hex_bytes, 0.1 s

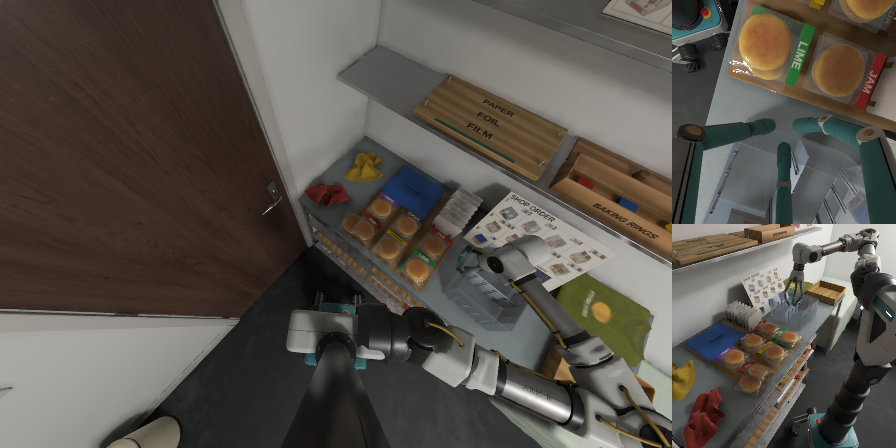R 487 870 201, -6 99 10, 79 -1 62, 21, tips 0 -17 199, 15 9 200, -15 9 200. Base. Head 4 66. Camera 1086, -1 92 40, 100 1 0

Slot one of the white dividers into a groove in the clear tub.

800800800800800800DFF8008008008008008008008008007FE86288A800800
